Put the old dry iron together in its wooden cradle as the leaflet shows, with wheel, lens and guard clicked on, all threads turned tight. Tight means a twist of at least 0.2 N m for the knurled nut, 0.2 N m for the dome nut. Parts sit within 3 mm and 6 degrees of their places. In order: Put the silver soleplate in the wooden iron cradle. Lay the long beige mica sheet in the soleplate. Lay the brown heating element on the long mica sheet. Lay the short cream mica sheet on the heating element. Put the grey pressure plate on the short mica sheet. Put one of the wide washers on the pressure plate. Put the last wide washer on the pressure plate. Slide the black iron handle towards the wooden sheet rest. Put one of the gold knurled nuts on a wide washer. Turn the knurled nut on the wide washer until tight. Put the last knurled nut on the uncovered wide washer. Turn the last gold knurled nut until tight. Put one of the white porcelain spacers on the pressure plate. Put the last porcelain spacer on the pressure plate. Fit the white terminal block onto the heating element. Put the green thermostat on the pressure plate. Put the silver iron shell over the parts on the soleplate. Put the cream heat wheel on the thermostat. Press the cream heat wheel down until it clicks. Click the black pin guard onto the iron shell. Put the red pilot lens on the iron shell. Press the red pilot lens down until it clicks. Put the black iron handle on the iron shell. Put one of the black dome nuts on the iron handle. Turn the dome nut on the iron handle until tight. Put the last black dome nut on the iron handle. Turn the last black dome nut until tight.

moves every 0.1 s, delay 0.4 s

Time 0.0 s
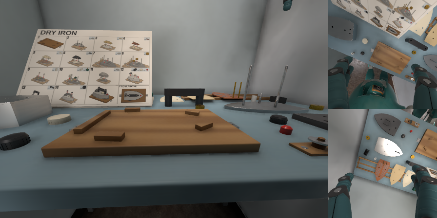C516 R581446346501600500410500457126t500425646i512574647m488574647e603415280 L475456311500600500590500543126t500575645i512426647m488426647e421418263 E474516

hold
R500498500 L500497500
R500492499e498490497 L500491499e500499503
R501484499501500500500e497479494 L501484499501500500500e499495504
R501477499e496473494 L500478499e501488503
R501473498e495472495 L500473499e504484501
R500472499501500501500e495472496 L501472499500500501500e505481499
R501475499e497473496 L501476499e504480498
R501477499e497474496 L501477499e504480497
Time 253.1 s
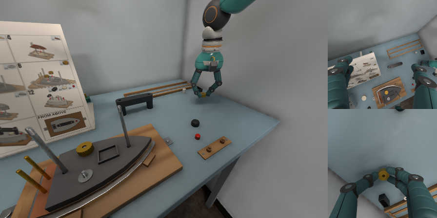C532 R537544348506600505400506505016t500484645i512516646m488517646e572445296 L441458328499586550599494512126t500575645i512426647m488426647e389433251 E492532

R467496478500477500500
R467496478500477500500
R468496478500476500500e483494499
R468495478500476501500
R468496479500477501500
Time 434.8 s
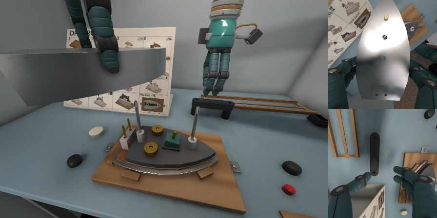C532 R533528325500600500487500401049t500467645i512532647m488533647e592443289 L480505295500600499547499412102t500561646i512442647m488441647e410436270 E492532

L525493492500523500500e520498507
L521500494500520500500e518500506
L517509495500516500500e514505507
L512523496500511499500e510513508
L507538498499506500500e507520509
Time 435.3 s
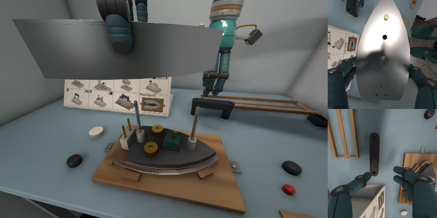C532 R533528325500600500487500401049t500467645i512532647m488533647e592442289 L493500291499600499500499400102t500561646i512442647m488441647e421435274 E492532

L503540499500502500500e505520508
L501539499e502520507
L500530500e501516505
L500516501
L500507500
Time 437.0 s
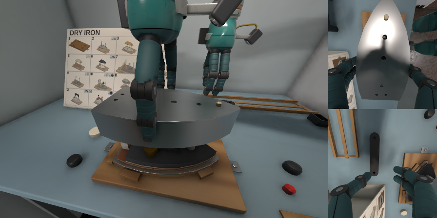C532 R533528325500600500487500401049t500467645i512532647m488533647e592442289 L499525289500600499482499402102t500561646i512442647m488441647e427448280 E492532

hold
hold
hold
L501500500
hold
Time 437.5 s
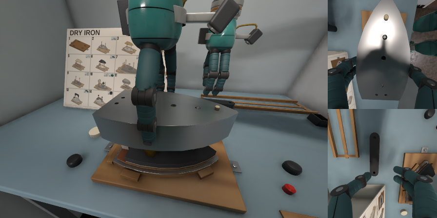C532 R533528325500600500487500401049t500467645i512532647m488533647e592442289 L499526289500600499482499402102t500561646i512442647m488441647e427449280 E492532

L500502500
L500503500
L500503499
L500503500
L500503500
hold
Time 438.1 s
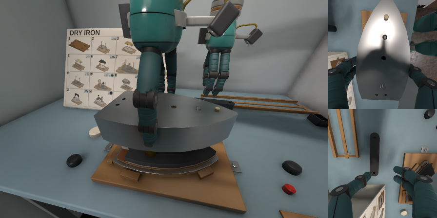C532 R533528325500600500487500401049t500467645i512532647m488533647e592442289 L499527289500600499482499402102t500561646i512442647m488441647e427450280 E492532

hold
hold
hold
hold
L500504500
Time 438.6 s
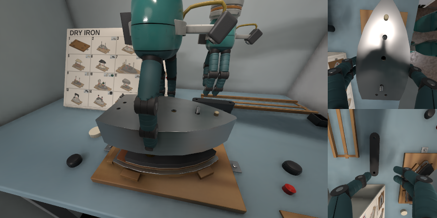C532 R533528325500600500487500401049t500467645i512532647m488533647e592442289 L499529289500600499482499402102t500561646i512442647m488441647e427450280 E492532

L500509500
L500514500
L500515500
L500513500
L500508500
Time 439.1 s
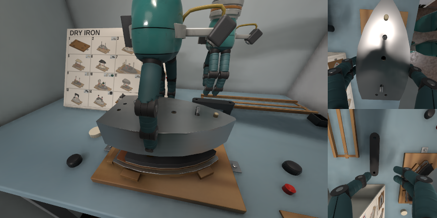C532 R533528325500600500487500401049t500467645i512532647m488533647e592442289 L499531289500600499482499402102t500561646i512442647m488441647e427452281 E492532

L500503500
hold
hold
L500500500t500477501i500520501m500522501
L500502500
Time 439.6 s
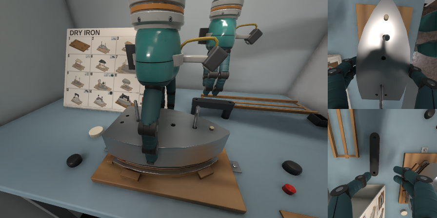C532 R533528325500600500487500401049t500467645i512532647m488533647e592442289 L499536289500600499482499402102t500561646i512442647m488441647e428455281 E492532

L500503500
L500504500
L500504500
L500504500
L500504500
L500505500
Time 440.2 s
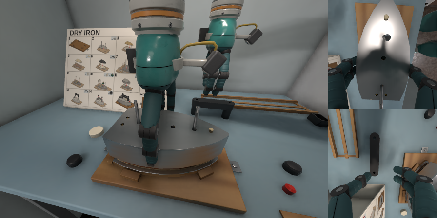C532 R533528325500600500487500401049t500467645i512532647m488533647e592442289 L499538289500600499482499402102t500561646i512442647m488441647e428456282 E492532

L500506500
L500499500
hold
hold
hold
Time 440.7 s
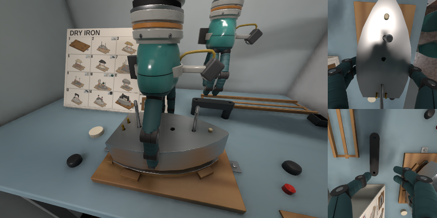C532 R533528325500600500487500401049t500467645i512532647m488533647e592443289 L499540289501600499482499402102t500562646i512443647m488441647e428457282 E492532

hold
hold
hold
L499501500
L499501501
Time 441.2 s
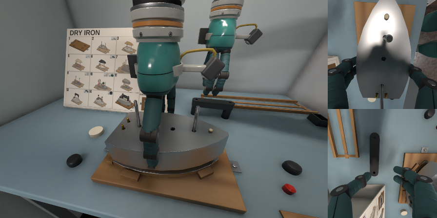C532 R533528325500600500487500401049t500467645i512532647m488533647e592442289 L499539289500600499482499402102t500562646i512443647m488441647e428457282 E492532

L499502501
L498502500
hold
L498501499
L499501498
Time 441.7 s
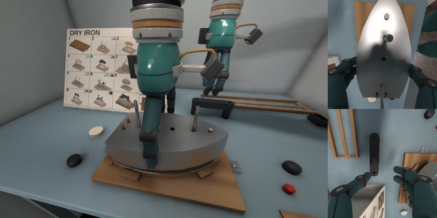C532 R533528325500600500487500401049t500467645i512532647m488533647e592442289 L499539289501600499482499402102t500562646i512443647m488442647e428457282 E492532

L500501498
L501501498
L502501499
L502502500
L501502501
hold
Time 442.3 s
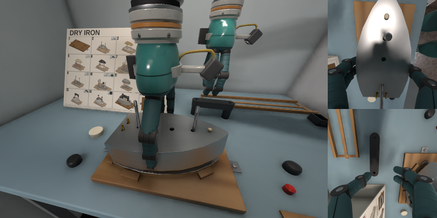C532 R533528325500600500487500401049t500467645i512532647m488533647e592442289 L499539289501600499481499402102t500561646i512443647m488441647e428457282 E492532

L500502501
L499502501
hold
hold
hold
L500503501
